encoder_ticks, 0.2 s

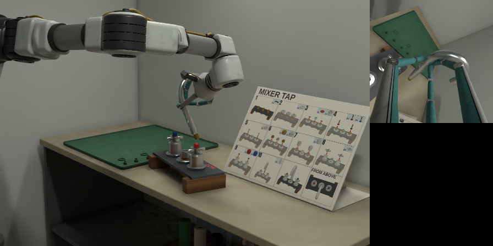R joints 75 114 -85 96 162 -64 -32, 389 -546 223, 61 66 -43, 78 -40 48, 15, tips 0 -25 199, 1 5 198, -11 3 197. Torso joints 366. Base. Camera -1253 -1153 571, 91 34 -24, 35 -94 1
2905,3345,1085,3135,3890,1320,1687,15,0,-25,199,1,5,198,-11,3,197,366,0,0,2048

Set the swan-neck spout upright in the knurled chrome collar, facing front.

2979,3373,1034,3109,3909,1261,1805,0,0,-3,193,-3,-14,192,-9,-6,195,366,0,0,2048
